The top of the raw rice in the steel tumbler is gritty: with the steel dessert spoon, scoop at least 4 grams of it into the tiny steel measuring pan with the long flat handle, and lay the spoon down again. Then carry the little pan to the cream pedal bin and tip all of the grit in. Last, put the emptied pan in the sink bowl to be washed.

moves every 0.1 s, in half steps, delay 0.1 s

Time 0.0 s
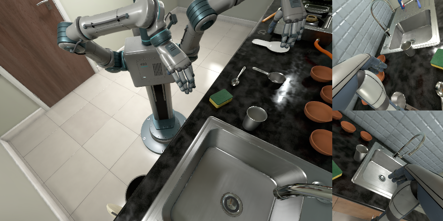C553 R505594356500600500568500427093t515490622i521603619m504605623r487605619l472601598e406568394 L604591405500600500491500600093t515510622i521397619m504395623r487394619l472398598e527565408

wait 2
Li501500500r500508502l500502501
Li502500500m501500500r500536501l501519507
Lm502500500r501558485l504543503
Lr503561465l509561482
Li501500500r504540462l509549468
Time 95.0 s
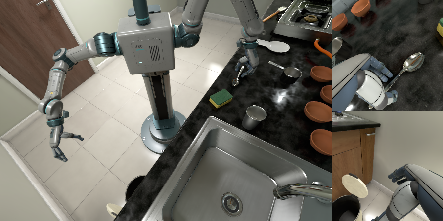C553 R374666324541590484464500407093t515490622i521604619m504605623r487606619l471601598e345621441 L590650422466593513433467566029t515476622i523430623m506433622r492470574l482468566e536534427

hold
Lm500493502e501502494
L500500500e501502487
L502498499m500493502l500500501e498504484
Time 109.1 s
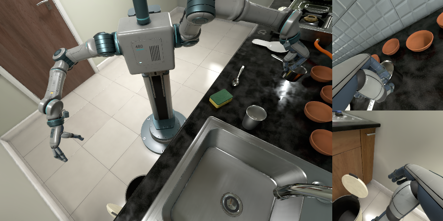C553 R374666324541590484464500407093t515490622i521604619m504605623r487606619l471601598e345621441 L626624393495600500403495522000t516458621i523442622m508446623r492471564l483469556e523551393

L449446443499532506500
L448448439500534507500e468478528
L448456439500534507500
L447466440500536507500
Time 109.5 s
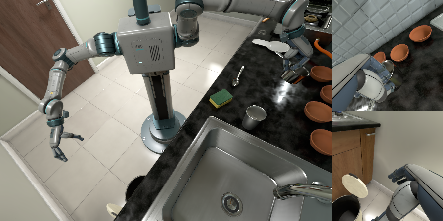C553 R374666324541590484464500407093t515490622i521604619m504605623r487606619l471601598e345621441 L615612381492600502411492545000t516458621i524442622m509446623r492471564l483469556e514547397

L444474437499536508500
L444480437497536507500t501477488i497510497m496517491
L443486435499536506500
L444490437500536507500e496490515
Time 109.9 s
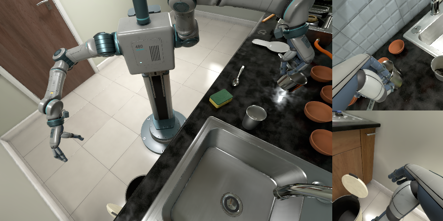C553 R374666324541590484464500407093t515490622i521604619m504605623r487606619l471601598e345621441 L605607369488599504424488564000t516458621i524442622m508446623r492471564l483469556e510544402

L445492434500536507500
L446494435499536506500
L443492435497538507500
L442492433499538508500
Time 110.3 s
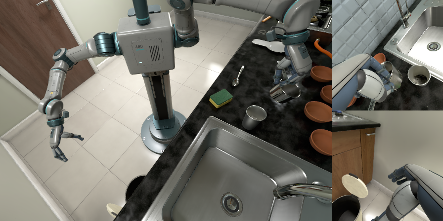C553 R374666324541590484464500407093t515490622i521604619m504605623r487606619l471601598e345621441 L591604354485599509448485584000t516458621i523441622m507447623r492471564l483469556e509543403

L443492435500536507500
L443494435500536507500e516500498
L443494435500536507500e520500498
L443492435497536507500
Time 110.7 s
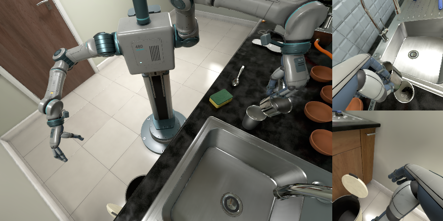C553 R374666324541590484464500407093t515490622i521604619m504605623r487606619l471601598e345621441 L578603339483598514474482595000t516458621i523441622m507447623r492471564l483469556e511543403

L443494435497536507500
L442494433499536506500
L444494437500536507500
L440494437500536507500
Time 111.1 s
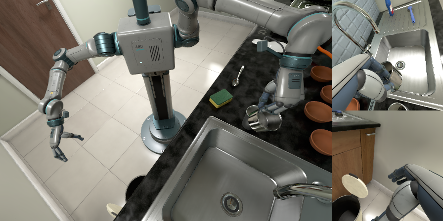C553 R374666324541590484464500407093t515490622i521604619m504605623r487606619l471601598e345621441 L566601325483597518502482598000t516458621i523441622m507447623r492471564l483469556e516545400

L439498443500532507500
L436504455500526507500
L431510469501520509500
L424516481501514509500e484506495
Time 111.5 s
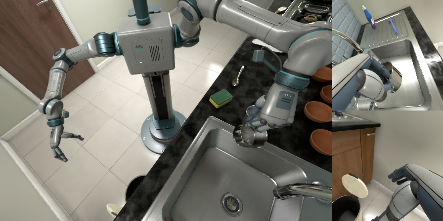C553 R374666324541590484464500407093t515490622i521604619m504605623r487606619l471601598e345621441 L552601313483596523527482595000t516458621i523441622m507447623r492471564l483469556e520550394

L419522494504508509500e470498502
L417528508506500508500t500478488i499512496m498516490e458492513
L412534519507496510500e450488519
L408538527509494509500e447486526
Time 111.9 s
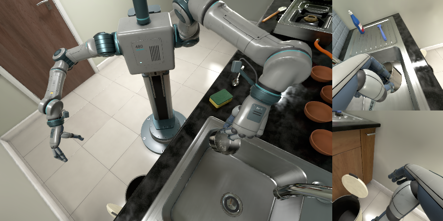C553 R374666324541590484464500407093t515490622i521604619m504605623r487606619l471601598e345621441 L535606311478594527534481592000t516458621i523441622m507447623r492471564l483469556e514550394

L408540530509490509500e462478533
L411542530510490510500i499510497e480476537
L411540530510490510500e490476534
L407542532510490510500e497476534
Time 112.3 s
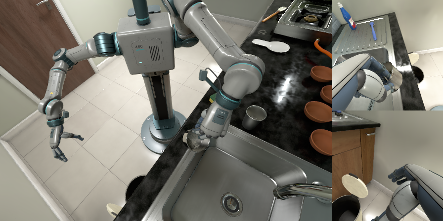C553 R374666324541590484464500407093t515490622i521604619m504605623r487606619l471601598e345621441 L514614318470590532530477593000t516458621i523442622m506447622r492471564l483469556e505546400

L406542531509490509500e498482528
L406542531509492509500e498486521
L408540530509492509500e506488515
L406542531510490510500e505492511
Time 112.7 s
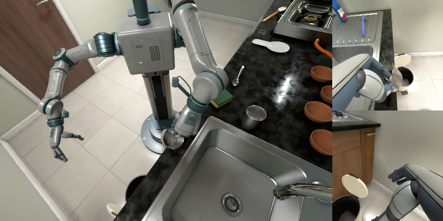C553 R374666324541590484464500407093t515490622i521604619m504605623r487606619l471601598e345621441 L496623324463586535525473593000t516458621i524441622m506447622r492471564l483469556e504542407

L409542531508490511500e501498504
L408542530508490511500e496502501
L408542530509490509500e496504495
L408542530509492509500e496506491
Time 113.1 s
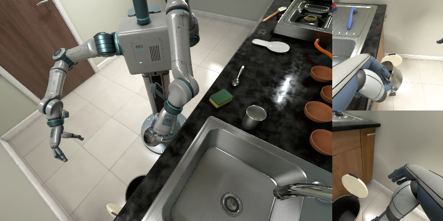C553 R374666324541590484464500407093t515490622i521604619m504605623r487606619l471601598e345621441 L476631331454580538521468593000t516458621i524441622m506447622r492471564l483469556e504541408

L412540529509492509500e499508486
L420536529509492509500e492512486
L430530523506492508500e485512489
L442526519505494506500e486512488
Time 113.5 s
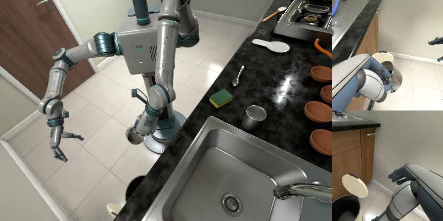C553 R374666324541590484464500407093t515490622i521604619m504605623r487606619l471601598e345621441 L453641338446574540517462591000t516458621i524441622m506447622r492471564l483469556e503543405

L456522514505496504500e499510486
L470514509502496503500e508508487
L482508506e509504491
L491504504
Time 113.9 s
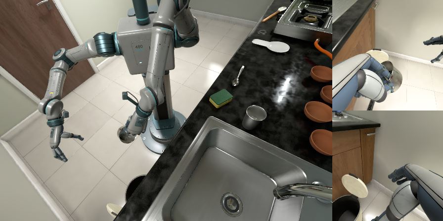C553 R374666324541590484464500407093t515490622i521604619m504605623r487606619l471601598e345621441 L443646341442571540515460591000t516458621i524441622m506447622r492471564l483469556e502545403

hold
hold
hold
Lt500478489
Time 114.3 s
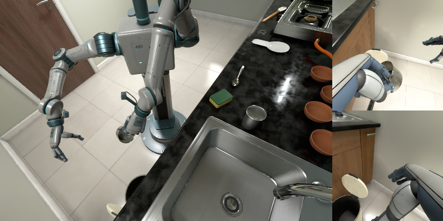C553 R374666324541590484464500407093t515490622i521604619m504605623r487606619l471601598e345621441 L442646342441570540514460591000t516458621i524441622m506447622r492471564l483469556e502545402

hold
hold
L494494495498502504500
L487488489493504507500
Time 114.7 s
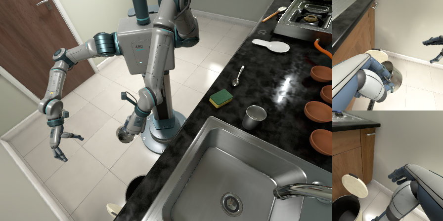C553 R374666324541590484464500407093t515490622i521604619m504605623r487606619l471601598e345621441 L442646342441570540514460591000t516458621i524441622m506447622r492471564l483469556e502545402

L477482482488506514500
L467476475483510517500
L462470468481512521500
L458468466479512522500e562536453
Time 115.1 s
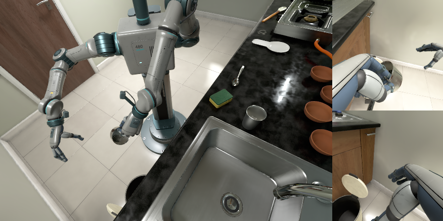C553 R374666324541590484464500407093t515490622i521604619m504605623r487606619l471601598e345621441 L437642338437568537522470593000t515458621i524441622m506447622r492471564l483469556e509547398

L457468464478512524500
L457466464476512525500
L459468468478510524500
L464472471481510521500
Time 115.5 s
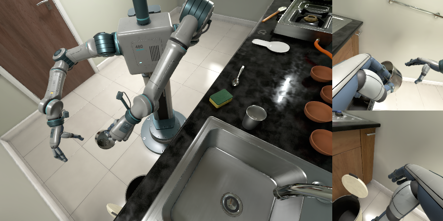C553 R374666324541590484464500407093t515490622i521604619m504605623r487606619l471601598e345621441 L427635330429563533535490593000t515458621i524441622m506447622r492471564l483469556e521556388

L475480479486508515500
L482486486490504510500
L491492494
L499498498500500503500
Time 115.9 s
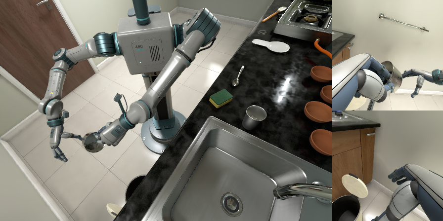C553 R374666324541590484464500407093t515490622i521604619m504605623r487606619l471601598e345621441 L422631325425558531540504592000t515458621i524441622m506447622r492471564l483469556e525565382

L500500500
hold
hold
hold
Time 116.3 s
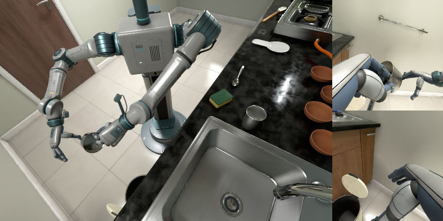C553 R374666324541590484464500407093t515490622i521604619m504605623r487606619l471601598e345621441 L421630325424557530540506591000t515458621i524441622m506447622r492471564l483469556e525565382

hold
hold
Le485486506
Le465472516
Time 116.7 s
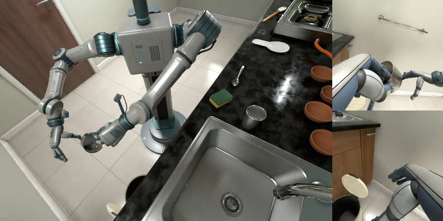C553 R374666324541590484464500407093t515490622i521604619m504605623r487606619l471601598e345621441 L421630325424557530540506591000t515458621i524441622m506447622r492471564l483469556e525565382

L498498501e451466521
Le443468524
Le438470527
L502500499e438476527
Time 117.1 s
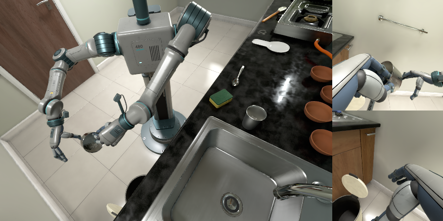C553 R374666324541590484464500407093t515490622i521604619m504605623r487606619l471601598e345621441 L421630325424557530540505591000t515458621i524441622m506447622r492471564l483469556e516559386

L502498499e460486517
hold
hold
hold
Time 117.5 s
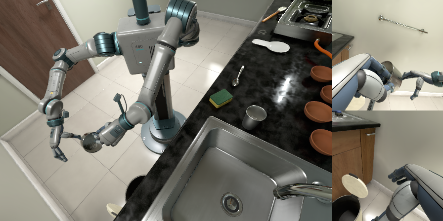C553 R374666324541590484464500407093t515490622i521604619m504605623r487606619l471601598e345621441 L421630325424557530540505591000t515458621i524441622m506447622r492471564l483469556e507556389

hold
hold
hold
hold
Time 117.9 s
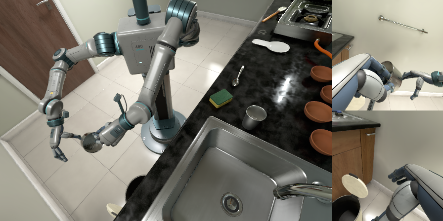C553 R374666324541590484464500407093t515490622i521604619m504605623r487606619l471601598e345621441 L421630325424557530540505591000t515458621i524441622m506447622r492471564l483469556e507556389

L500506493498496501500
L501514484498490501500
L502526476500482503500t500479490i498511497
L504536468499476506500
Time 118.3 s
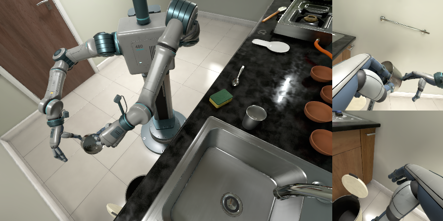C553 R374666324541590484464500407093t515490622i521604619m504605623r487606619l471601598e345621441 L421631323422557527537506593000t515458621i524441622m506447622r492471564l483469556e508557388

L505544459499472506500
L504550455498468504500e489534478
L504552455496466505500t501477489e483538480
L504550455497466507500e471538484
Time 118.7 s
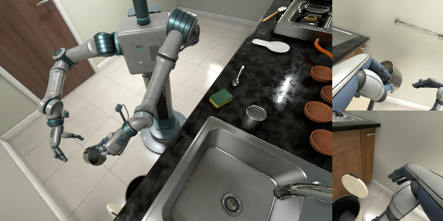C553 R374666324541590484464500407093t515490622i521604619m504605623r487606619l471601598e345621441 L422640314417554511518508598000t515459621i523443622m506447622r492471564l483469556e507563384

L504544458497468507500e463534490
L500538463498472504500e465532493
L500530473497478502500e472526496
L500518483497486502500e483518497
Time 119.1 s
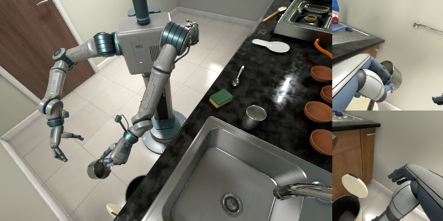C553 R374666324541590484464500407093t515490622i521604619m504605623r487606619l471601598e345621441 L422650306414551493497509600000t515459621i523443622m506447622r492471564l483469556e502571381

L501508492498492501500e492508499
hold
hold
hold
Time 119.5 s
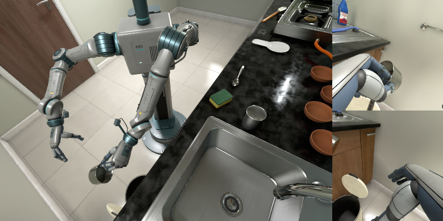C553 R374666324541590484464500407093t515490622i521604619m504605623r487606619l471601598e345621441 L422653302415550484488510599000t515459621i523443622m506447622r492471564l483469556e499574380

hold
hold
hold
hold
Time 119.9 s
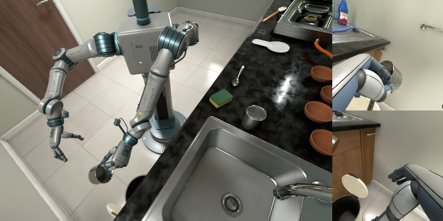C553 R374666324541590484464500407093t515490622i521604619m504605623r487606619l471601598e345621441 L422653302415550484488510599000t515459621i523443622m506447622r492471564l483469556e499574380

hold
R500504500 L500504500
R500510500e499508498 L500510500e500510500
R500518500e499518498 L500516500e500518500
R500524500e500526500 L500522500e501524502
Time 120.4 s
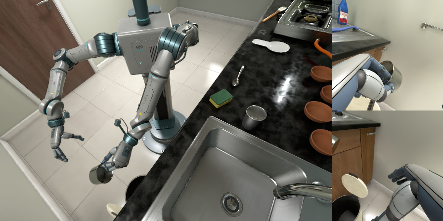C553 R374668324541590484464500407093t515490622i521604619m504605623r487606619l471601598e345621441 L422655302415550484488510599000t515459621i523443622m506447622r492471564l483469556e499575380

R500528500e500530500 L500528500e500530500
R500534500e500536500 L500536500e500536500
R500542500e500540500 L500542500e500542500
R500548500e500544500 L500548500e499546498
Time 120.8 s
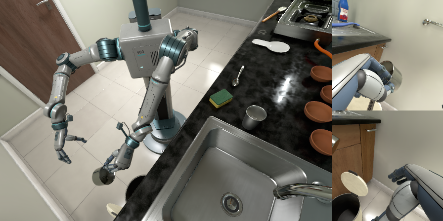C553 R374675324541590484464500407093t515490622i521604619m504605623r487606619l471601598e345628441 L422662302415550484488510599000t515459621i523443622m506447622r492471564l483469556e499581380

R500552500e500542497 L500552500e498548497
R500548500e499540498 L500546500e499544498
R500542500e499542498 L500542500e500542500
R500542500e500544500 L502542499e500542500
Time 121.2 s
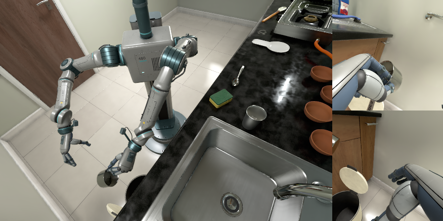C553 R374686324541590484464500407093t515490622i521604619m504605623r487606619l471601598e345637440 L422672302415550484488510599000t515459621i523443622m506447622r492471564l483469556e499591380

R500540500e500542500 L500540500e500540500
R500540500e500540500 L500540500e500540500
R500540500e500540500 L500540500e500540500
R500538500e500540500 L500540500e500540500
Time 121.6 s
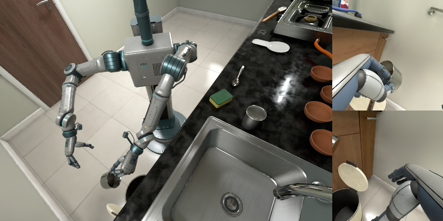C553 R374695324541590484464500407093t515490622i521604619m504605623r487606619l471601598e345646440 L422681302415550484488510599000t515459621i523443622m506447622r492471564l483469556e499600380

R500538500e500540500 L500536500e501538502
R500540500e500542500 L500540500e501540502
R500544500e500544500 L500544500e500542500
R500542500e500542500 L500542500e500542500
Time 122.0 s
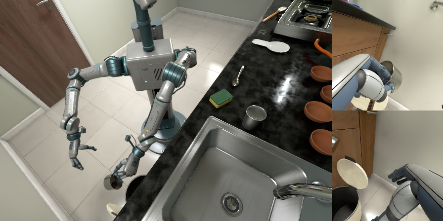C553 R374703324541590484464500407093t515490622i521604619m504605623r487606619l471601598e345655440 L422690302415550484488510599000t515459621i523443622m506447622r492471564l483469556e499609380

R500540500e500542500 L500540500e501540502
R500542500e500542500 L500540500e500540500
R500542500e500540500 L500542500e500540500
R500540500e500538500 L500540500e500540500
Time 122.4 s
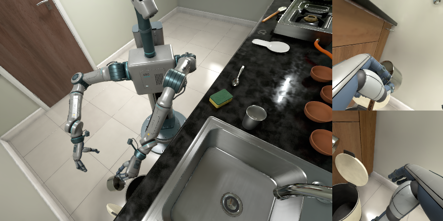C553 R374712324541590484464500407093t515490622i521604619m504605623r487606619l471601598e345664440 L422698302415550484488510599000t515459621i523443622m506447622r492471564l483469556e499619380

R500540500e500540500 L500540500e500540500
R500538500e500540500 L500538500e500538500
R500534500e500538500 L500534500e501536502
R500540500e500540500 L500538500e501538502
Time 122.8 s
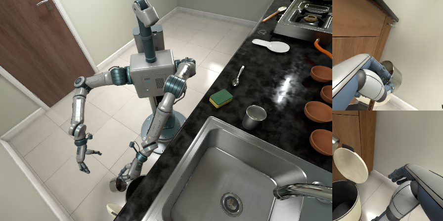C553 R374721324541590484464500407093t515490622i521604619m504605623r487606619l471601598e345673440 L422708302415550484488510599000t515459621i523443622m506447622r492471564l483469556e499627380

R500540500e500540500 L502540499e500540500
R500538500e500540500 L500540500e500538500
R500538500e500540500 L501538502e500538500
R500540500e500538500 L501538502e500538500
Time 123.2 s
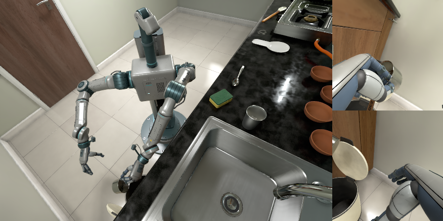C553 R374730324541590484464500407093t515490622i521604619m504605623r487606619l471601598e345681440 L422717302415550484488510599000t515459621i523443622m506447622r492471564l483469556e499636380

R500540500e500538500 L500538500t501477488m499515491e500538500
R500536500e500538500 L500538500e500538500
R498536501e500538500 L500538500e500538500
R501540502e500538500 L500538500e500540500
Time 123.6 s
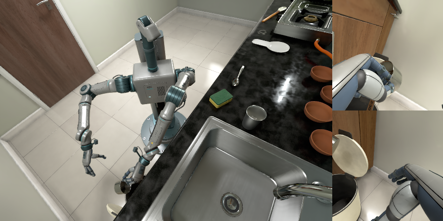C553 R374738324541590484464500407093t515490622i521604619m504605623r487606619l471601598e345690440 L422725302415550484488510599000t515459621i523443622m506447622r492471564l483469556e499644380

R500540500e500540500 L500540500e500540500
R500536500e500540500 L500538500e500538500
R500540500e500540500 L500538500e500538500
R500540500e499538498 L500540500e500538500
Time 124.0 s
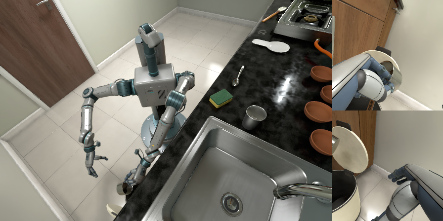C553 R374747324541590484464500407093t515490622i521604619m504605623r487606619l471601598e345698441 L422734302415550484488510599000t515459621i523443622m506447622r492471564l483469556e499653380

R500538500e499538498 L500538500e500538500
R500540500e500542500 L500540500e500540500
R500540500e500540500 L500538500e500538500
R500538500e500538500 L500536500e500536500
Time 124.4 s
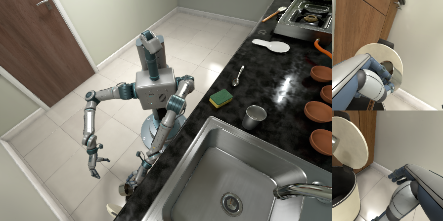C553 R374756324541590484464500407093t515490622i521604619m504605623r487606619l471601598e345707440 L422742302415550484488510599000t515459621i523443622m506447622r492471564l483469556e499661380

R500534500e500536500 L500534500e501534502
R500528500e500536500 L500528500e501530504
R500520500e500532500 L500520500e501524504
R500512500e500520500 L500512500e501516502
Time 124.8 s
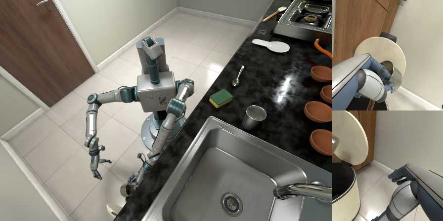C553 R374763324541590484464500407093t515490622i521604619m504605623r487606619l471601598e345715441 L422749302415550484488510599000t515459621i523443622m505447622r492471564l483469556e499669380

Re500508500 L500506500
R501504502
hold
R500502500
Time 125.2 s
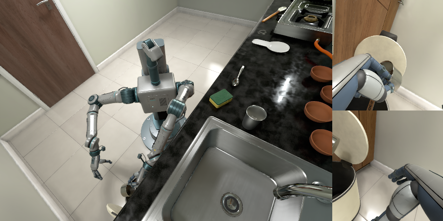C553 R374763324541590484464500407093t515490622i521604619m504605623r487606619l471601598e345718441 L422750302415550484488510599000t515459621i523443622m505447622r492471564l483469556e499671380

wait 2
L500502500501498502500
L501502502502496506500e505504496
L500504503501492512500e513512491
L498504501500488517500e516518488
